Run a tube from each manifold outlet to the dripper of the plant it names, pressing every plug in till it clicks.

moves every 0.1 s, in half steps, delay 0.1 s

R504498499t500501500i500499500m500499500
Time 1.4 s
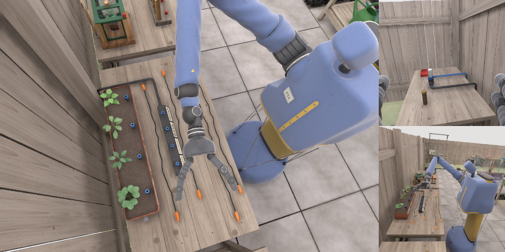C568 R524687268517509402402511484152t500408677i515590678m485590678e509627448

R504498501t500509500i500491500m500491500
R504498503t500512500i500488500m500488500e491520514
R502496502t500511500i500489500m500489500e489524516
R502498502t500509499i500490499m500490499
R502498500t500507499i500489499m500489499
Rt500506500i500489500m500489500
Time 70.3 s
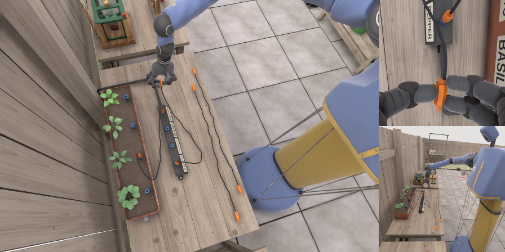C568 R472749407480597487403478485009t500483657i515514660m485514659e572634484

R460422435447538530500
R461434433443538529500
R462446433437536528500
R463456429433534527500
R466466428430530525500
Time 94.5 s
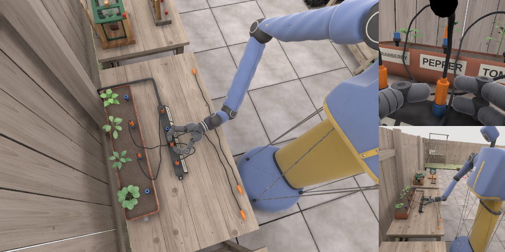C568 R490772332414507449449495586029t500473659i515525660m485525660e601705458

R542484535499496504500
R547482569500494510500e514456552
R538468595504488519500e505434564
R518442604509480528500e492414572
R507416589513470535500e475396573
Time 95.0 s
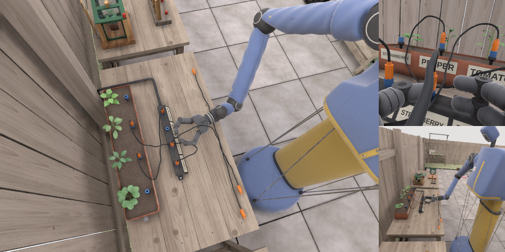C568 R500766347417501444444489582028t500474659i515524660m485524660e603691473

R504396560517460538500e458380567
R512392521521452537500
R526402485525444536500
R542422455529440537500
R550442435529438537500
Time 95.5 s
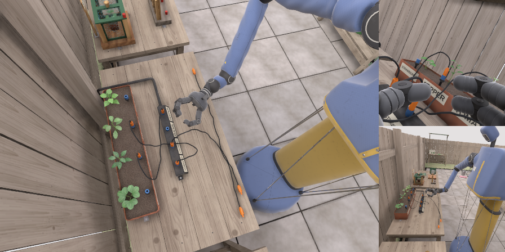C568 R504742354447493415426455550027t500474659i515524660m485524660e591660486

R553464429528440534500
R551482431527446530500
R548492434525450528500
R547498438521450527500
R544502442519452528500
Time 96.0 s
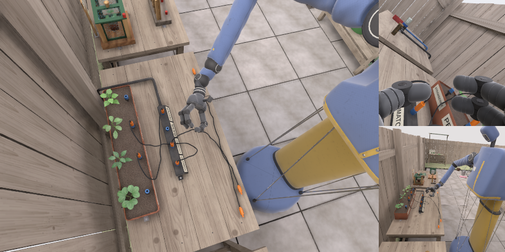C568 R518737337492506401431428501027t500474659i515524660m485524660e580651484

R542506443519454528500
R544508446516454530500
R543510449514454531500
R543510449514452533500
R543510449511450535500
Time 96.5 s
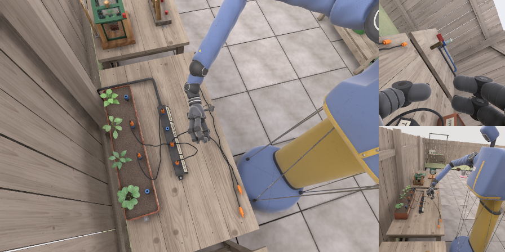C568 R530740323527522406458415468027t500474659i515524660m485524660e566651474

R545512448511448539500
R550514443507446544500
R555512438504442550500
R558510434503440554500
R559510432503440558500
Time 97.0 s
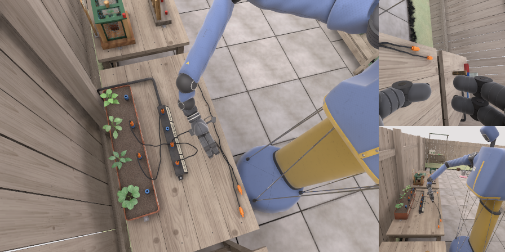C568 R543745310553543427512411456027t500474659i515524660m485524660e547652454

R559510430503442558500e422482401
R560508426501444557500e425482395
R558508426503444558500
R560508424505446558500
R556510424505448556500
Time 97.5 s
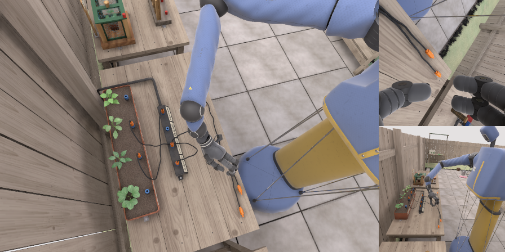C568 R558749292553573456572434477027t500474659i515524660m485524660e529649427

R556512426508448553500
R549514430511454549500e448484343
R546516436512458543500
R541518441512462539500
R538522442513466535500
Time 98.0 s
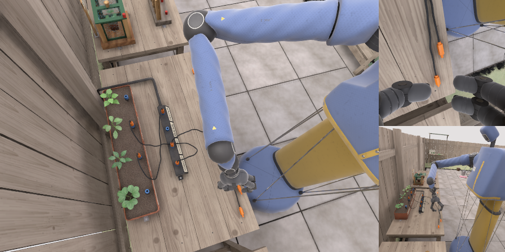C568 R569754274530594481595472510027t500474659i515524660m485524660e517646386

R536526442514470533500
R536530442514472531500
R535542436513474527500
R535554428512478523500e530516343
R529554437509486516500e530508369
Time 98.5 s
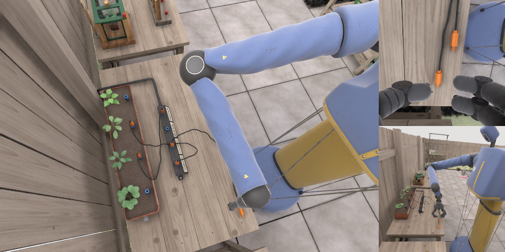C568 R577764258506600497594495534027t500474659i515524660m485524660e519648344

R519542455504494511500e523504415
R509526477e512502462
Re504504491
hold
hold
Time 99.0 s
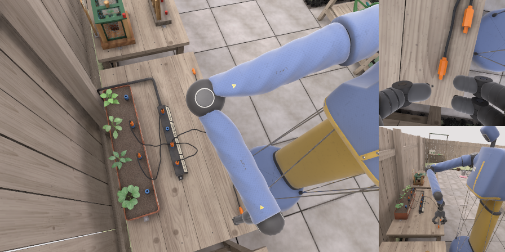C568 R580772250500600500592500538027t500474659i515524660m485524660e522649332

R501504506500506500500
R498512512502512500500
R497524516502514500500
R497536514500514500500
R498552510500510500500
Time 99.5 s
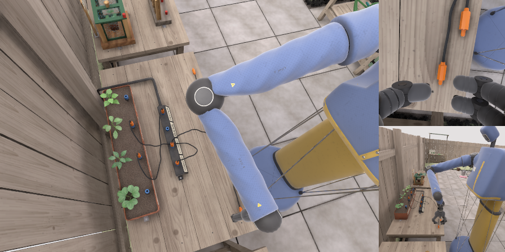C568 R579776253500600501595500531027t500474659i515524660m485524660e523652335

R499560506500506500500
R502554502
R502540500498502502500
R502524498
R502516500
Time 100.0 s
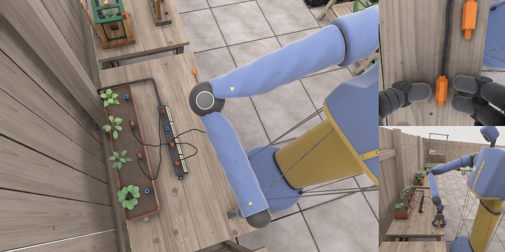C568 R578789254500600500596500527027t500474659i515524660m485524660e526661337

R504508501500500500500
hold
hold
Rt500504500i500495500m500495500
hold
hold
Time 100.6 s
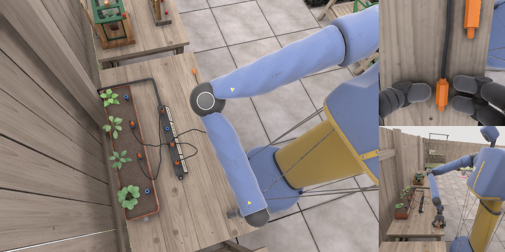C568 R578790254500600500596500527024t500476658i515522660m485522660e526661337

Rt500503501i500496501m500496501
Ri500496501m500496501
Rt500503501i500496501m500496501
Rt500504500i500495500m500495500
R502504500t500504500i500495500m500495500
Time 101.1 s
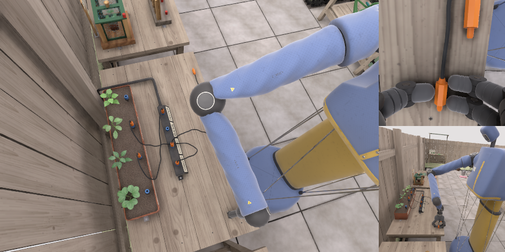C568 R578790254500600500596500527014t500480659i515516660m485516660e526661337

Rt500503498i500497498m500497498
Rt500512493i500490495m500490495
Rt500520487i500484490m500484490
Rt500522486i500482490m500482490
Rt500522487i500481490m500481490
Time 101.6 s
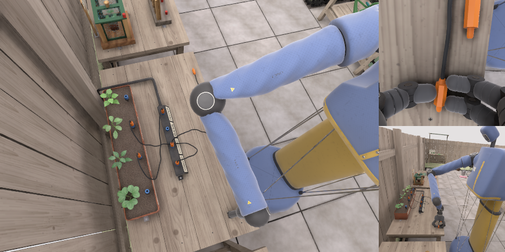C568 R578791254500600500596500527009t500482657i515515659m485514659e526661337

hold
hold
R498482500
R494460499
R482428496t500520487m500482490
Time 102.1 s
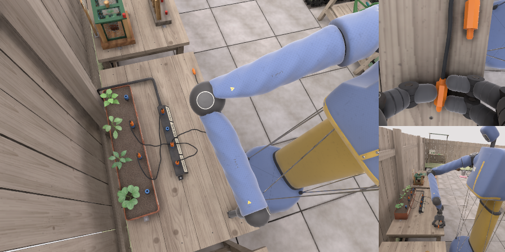C568 R578787254500600500596500527009t500483657i515514659m485514659e525659338

R468406496500502500500t500517490i500484492m500485492e474434509
R450394496500512502500t500516491i500485493m500486493e467422520
R435394497498524502500t500518489i500483491m500484491e470422529
R429404500493542505500t500520487i500481489m500482490e466406538
R429416500486556507500t500521486i500480488m500481489e470416549
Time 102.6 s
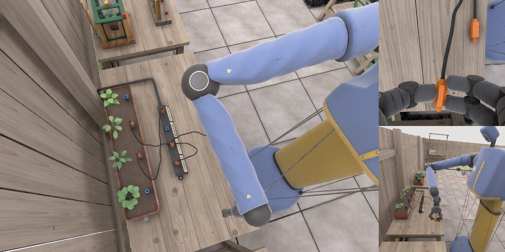C568 R564762254498600497600503509009t500482658i515514660m485514660e517639344

R430428502482564509500
R436438503478566508500
R440446504474568505500
R442452505473568505500
R442456507471568502500e495500585
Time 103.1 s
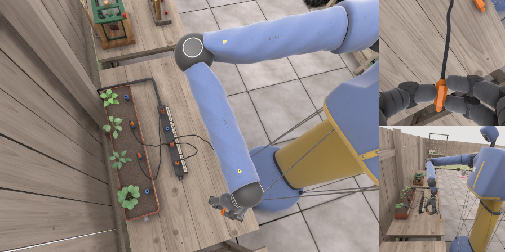C568 R546746255485597481587503450009t500482658i515514660m485514659e513632363

R444460505467568500500e504524593
R445464507464566499500
R449468508462564496500
R449470508460564494500
R449472508457562491500
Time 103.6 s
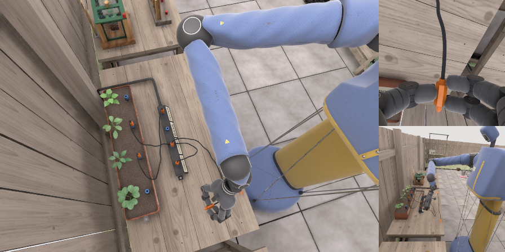C568 R530736257471589464542478412009t500482658i515514660m485514659e515638386

R451474509453560489500e528540614
R451476509452558486500
R451478509450556484500
R453482511449554481500
R453484511447552481500e550550604
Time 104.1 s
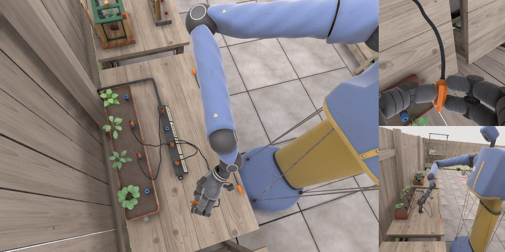C568 R516730259459575448489439421009t500482658i515514660m485514659e523650412

R453484511445550481500e552548594
R451486511441546478500e556548589
R451488512440542476500
R451490512438540473500
R453492513438538473500
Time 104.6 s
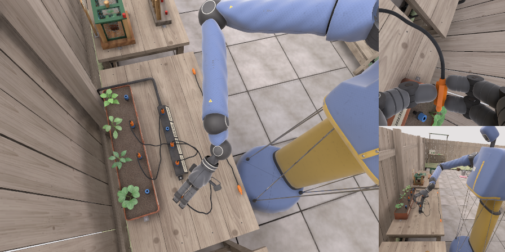C568 R502727262448555434449419472009t500482658i515514660m485514659e536661431

R451496512437534471500e549550540
R451498511435530470500e545548531
R449502512435528470500e544550523
R450504514433524468500e544554515
R448508516433520468500e541554508
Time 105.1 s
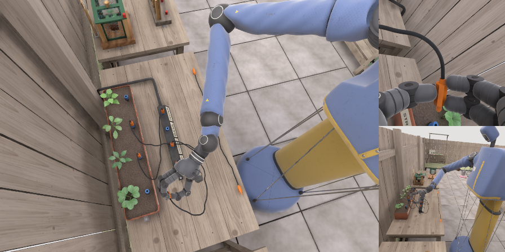C568 R488726266441531425427440533009t500482658i515514660m485514659e547673438

R446514516433516468500e539558500
R442524517433512468500e537562487
R437536518435510470500e535566477
R437556518451506480500e528562465
R445572511469502490500e521556457
